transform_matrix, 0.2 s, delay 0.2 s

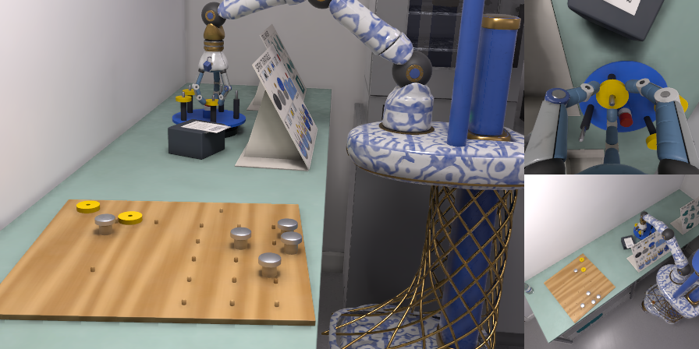R 640 -21 123, 1 0 -100, 86 -50 0, 44, tips 0 -28 147, 27 15 146, -27 16 146. Base. Camera 259 1877 530, 11 -94 -32, -99 -13 2
matrix: 0.504 0.864 0.007 0.640 0.864 -0.504 0.004 -0.021 0.007 0.004 -1.000 0.123; gripper: 0.044; thumb: 0.000 -0.028 0.147; index: 0.027 0.015 0.146; middle: -0.027 0.016 0.146
base: 0.000 0.000 0.000

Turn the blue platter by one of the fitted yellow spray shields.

matrix: 0.504 0.864 0.007 0.641 0.864 -0.504 0.003 -0.021 0.006 0.004 -1.000 0.122; gripper: 0.055; thumb: 0.000 -0.036 0.147; index: 0.033 0.019 0.146; middle: -0.032 0.019 0.146
